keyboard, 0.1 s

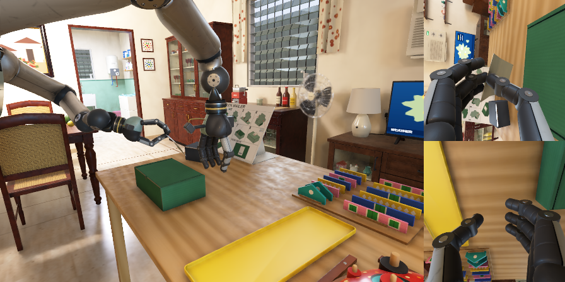R 8 238 663, 0 100 -1, -57 0 82, 33, tips 0 -27 145, 23 25 146, 0 24 146, -23 25 146. L -183 203 875, 94 33 11, -30 93 -21, 0, tips 0 -4 139, 23 -23 146, 0 -15 144, -23 -23 147. Base. Camera 411, -1 25 97, 100 4 0

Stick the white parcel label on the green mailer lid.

L> f1 s2
